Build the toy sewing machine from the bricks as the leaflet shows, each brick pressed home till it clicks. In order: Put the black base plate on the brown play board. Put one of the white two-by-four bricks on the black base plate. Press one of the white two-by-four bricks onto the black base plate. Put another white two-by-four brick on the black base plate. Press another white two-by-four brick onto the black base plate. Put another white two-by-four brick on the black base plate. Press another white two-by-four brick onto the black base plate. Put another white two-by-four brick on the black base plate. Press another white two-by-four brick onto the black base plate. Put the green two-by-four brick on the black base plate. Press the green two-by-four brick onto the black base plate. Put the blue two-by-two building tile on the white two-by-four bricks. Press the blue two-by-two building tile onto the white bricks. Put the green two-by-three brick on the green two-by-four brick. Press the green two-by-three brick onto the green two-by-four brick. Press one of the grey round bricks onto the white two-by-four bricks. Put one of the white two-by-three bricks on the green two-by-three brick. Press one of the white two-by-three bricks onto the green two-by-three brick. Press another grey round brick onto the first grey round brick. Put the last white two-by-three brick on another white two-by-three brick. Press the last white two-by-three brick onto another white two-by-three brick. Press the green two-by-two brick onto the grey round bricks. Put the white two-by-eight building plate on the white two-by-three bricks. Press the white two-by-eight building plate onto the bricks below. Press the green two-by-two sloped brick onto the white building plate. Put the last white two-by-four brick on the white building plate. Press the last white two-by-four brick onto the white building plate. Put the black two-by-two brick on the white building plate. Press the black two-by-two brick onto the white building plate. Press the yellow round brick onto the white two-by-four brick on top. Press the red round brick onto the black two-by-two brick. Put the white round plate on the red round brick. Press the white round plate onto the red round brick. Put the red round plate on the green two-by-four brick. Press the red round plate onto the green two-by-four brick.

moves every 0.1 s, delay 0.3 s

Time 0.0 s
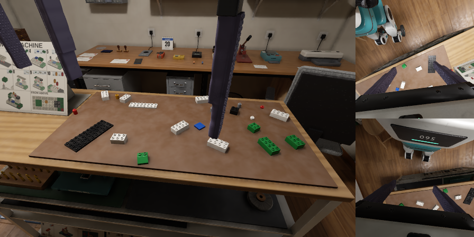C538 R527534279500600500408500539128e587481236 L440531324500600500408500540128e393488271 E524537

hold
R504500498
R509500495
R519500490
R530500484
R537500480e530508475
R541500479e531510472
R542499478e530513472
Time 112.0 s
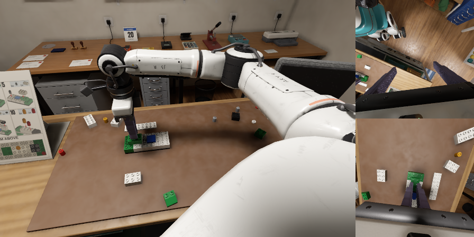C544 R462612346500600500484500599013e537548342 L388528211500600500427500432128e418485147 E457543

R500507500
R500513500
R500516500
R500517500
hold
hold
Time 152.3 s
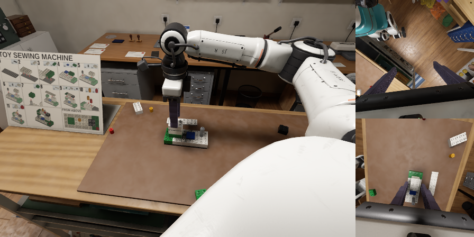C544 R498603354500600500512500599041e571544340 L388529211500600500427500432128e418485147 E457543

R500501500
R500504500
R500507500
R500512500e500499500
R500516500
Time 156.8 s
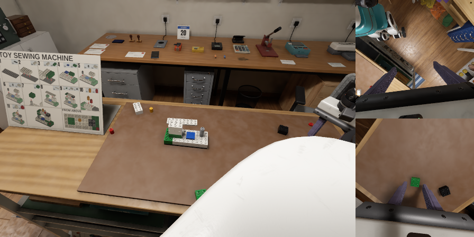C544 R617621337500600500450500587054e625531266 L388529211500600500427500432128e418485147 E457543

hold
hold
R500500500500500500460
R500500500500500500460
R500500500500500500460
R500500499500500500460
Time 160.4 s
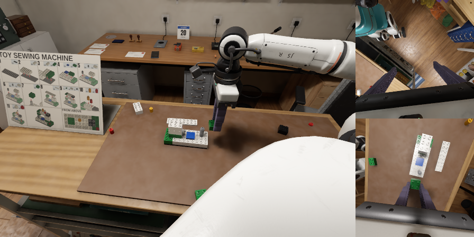C544 R530603350501600500506500600031e600539324 L388529211500600500427500432128e418485147 E457543

R500503500
hold
R500500500500501500500
R500500500
R500500500500500500500
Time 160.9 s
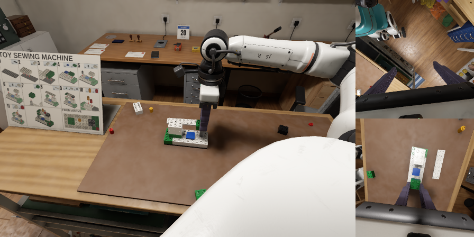C544 R522606351500600500512500599031e593541329 L388529211500600500427500432128e418485147 E457543

R500501500
R500504500
R499506500
R499506500
R500505500
R501503500
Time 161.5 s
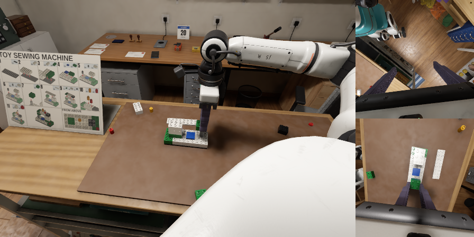C544 R522607351500600500512500599031e593541329 L388529211500600500427500432128e418485147 E457543

R502501500
R501501501
R499501501
R498500500
R497500500
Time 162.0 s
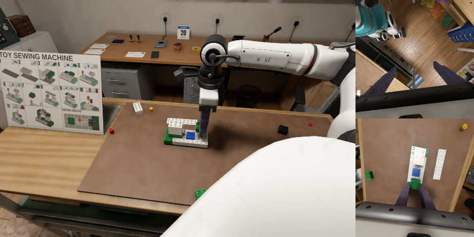C544 R522608351500600500512500599031e594541329 L388529211500600500427500432128e418485147 E457543

R498500499
R500501498
R502501499
R502501500
hold
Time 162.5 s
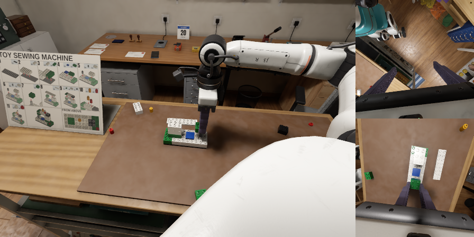C544 R521609351500600500512500599031e593542329 L388529211500600500427500432128e418485147 E457543

R501503501
R500506500
R500507500
R501506500
hold
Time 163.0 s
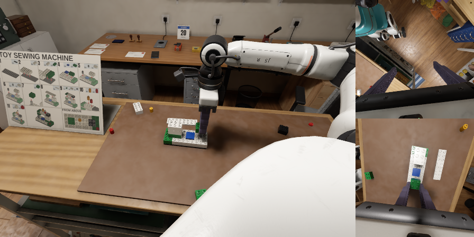C544 R522609351500600500512501599031e593542329 L388529211500600500427500432128e418485147 E457543

hold
R500504500
R500502500500500500514
R500501500
hold
hold
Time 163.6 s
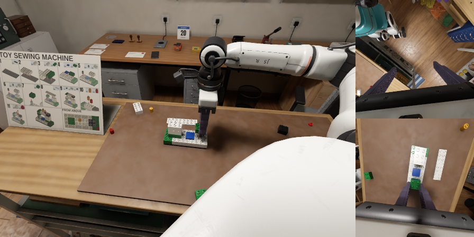C544 R521609351500600500512500599031e593542329 L388529211500600500427500432128e418485147 E457543

hold
hold
R500499500
R500492500
R498483502
R493475510
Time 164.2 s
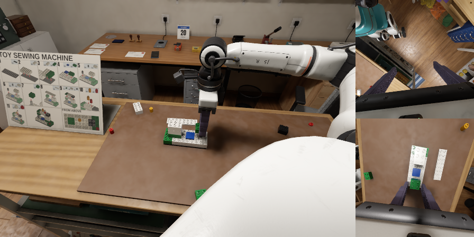C544 R521610351500600500512500599045e593542329 L388529211500600500427500432128e418485147 E457543

R486473521500499500510
R478485533
R473501541500499499500
R472512543500498499500e460504519
R474518541501498500500
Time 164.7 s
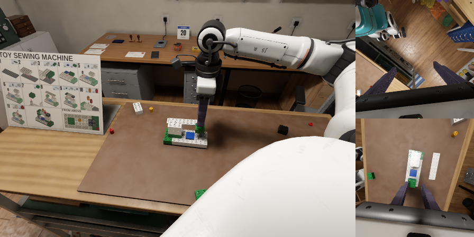C544 R517599358499600500512500599045e586542334 L388529211500600500427500432128e418485147 E457543

R482530529
R491541515501498500500
R497536507
R500525502
R501512500
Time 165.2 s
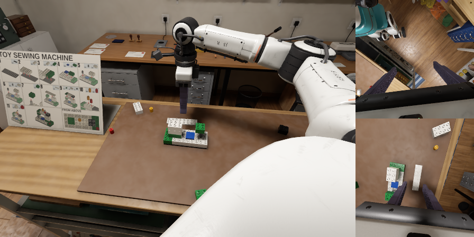C544 R505609376500600499509501600055e569546340 L388529211500600500427500432128e418485147 E457543

hold
R500501500
R500501500
hold
hold
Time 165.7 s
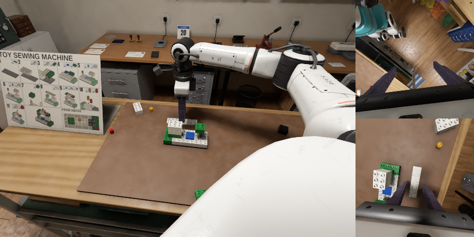C544 R504618377500600500508500600055e569548340 L388529211500600500427500432128e418485147 E457543

R500504500500501500497
R500508500500501500496
R500513500
R499515500
R499514500501500501497
R500511500
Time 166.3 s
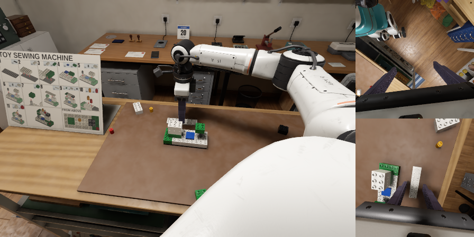C544 R504621377500600500509500600050e569549340 L388529211500600500427500432128e418485147 E457543

R501506500500500500497
hold
R500500500500500500497
hold
R500500500500500500497
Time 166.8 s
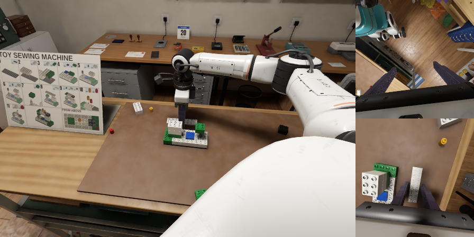C544 R504626377500600500509500600045e569551340 L388529211500600500427500432128e418485147 E457543

hold
R500500500500500500497
hold
R500500500500500500497
hold
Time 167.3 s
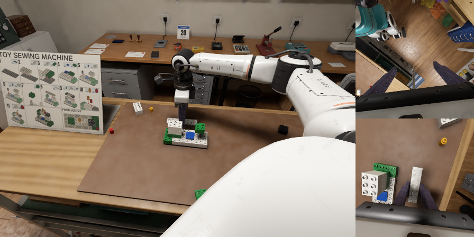C544 R504626377500600500509500600039e569551340 L388529211500600500427500432128e418485147 E457543

R500500500500500500497
hold
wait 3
R500493500500500500490
R500484500500500500490
R500472500500500500490
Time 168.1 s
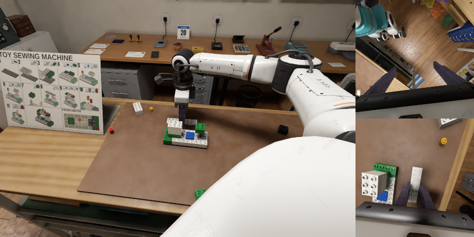C544 R504626377500600500509500600032e569551340 L388529211500600500427500432128e418485147 E457543

R499461500
R500455497500501500500
R501457491
R503470476499502499500
R505485462499503500500
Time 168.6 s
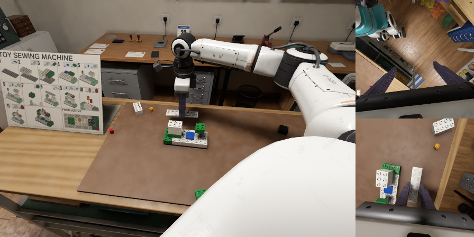C544 R504612377499600501509500600031e570547340 L388529211500600500427500432128e418485147 E457543

R506496456500503500500
R506502457499502500500
R504504468
R502503480499501500500
R501502490499501500500
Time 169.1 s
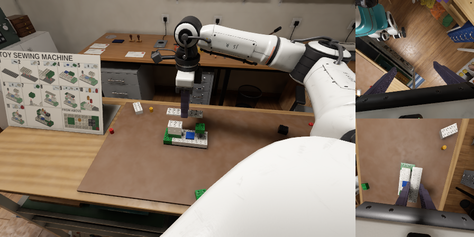C544 R506601360500600502513498599031e577543338 L388529211500600500427500432128e418485147 E457543

hold
hold
hold
R499503500
R499506500
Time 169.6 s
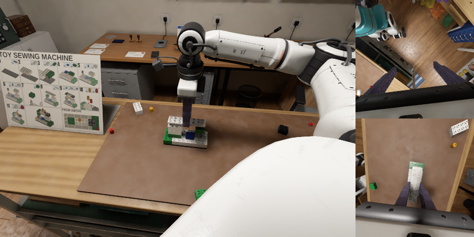C544 R507602353500600500515500599031e581543336 L388529211500600500427500432128e418485147 E457543

R500507500500500499500
R500506500
R501503500
R502502500
R501502501
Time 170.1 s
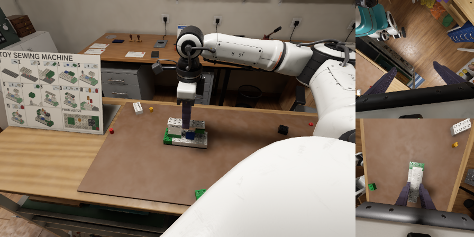C544 R507604353500600500514500599031e580544336 L388529211500600500427500432128e418485147 E457543

R500502501
R499502501
R499502500
R499502499
R500502499
R501503499
R501503500
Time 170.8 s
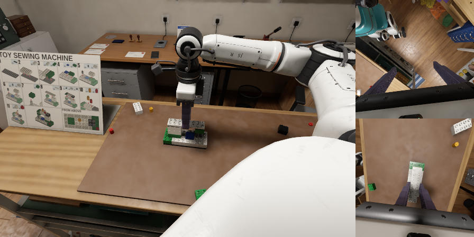C544 R507605353501600501514499599031e580544337 L388529211500600500427500432128e418485147 E457543

hold
R500504500e501497500
R500509500
R500514500
R500515500
hold
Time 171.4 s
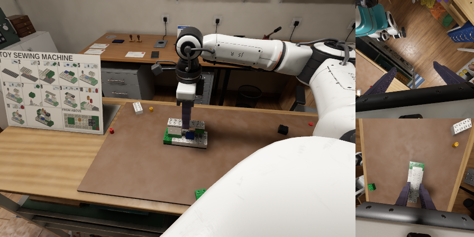C544 R507605353501600501514499599031e580543337 L388529211500600500427500432128e418485147 E457543

hold
R500506500
R500502500499500500513
R499501500
hold
hold
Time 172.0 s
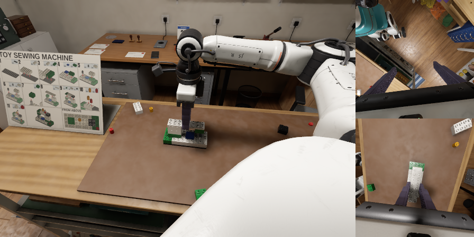C544 R507605353500600501514499599031e580543337 L388529211500600500427500432128e418485147 E457543

R500499500
R500491500
R500484500
R500488500
R500496500
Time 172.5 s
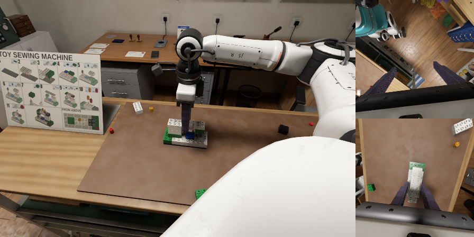C544 R507604353500600500514500599044e580543337 L388528211500600500427500432128e418485147 E457543

hold
R500500500500500500469
hold
hold
hold
hold
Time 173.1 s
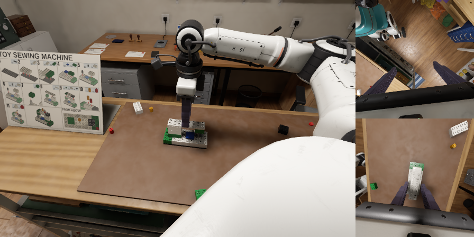C544 R507601353500600500514500599044e580542337 L388528211500600500427500432128e418485147 E457543

hold
R500501500
R500504501
R500508503
R499514503
R499519501
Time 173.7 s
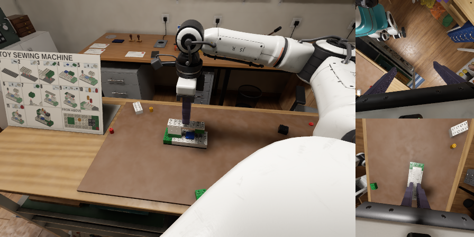C544 R507601353500600500514500599013e580543337 L388528211500600500427500432128e418485147 E457543

R500518500
R500518500
hold
hold
R500508500
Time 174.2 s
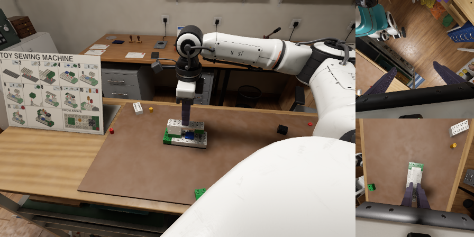C544 R507604355499600501514499599013e579543338 L388529211500600501427501432128e417486148 E457543

R500498500
R499490499
R498483496500501500500
R497485485500506500500
R494492474500512500500
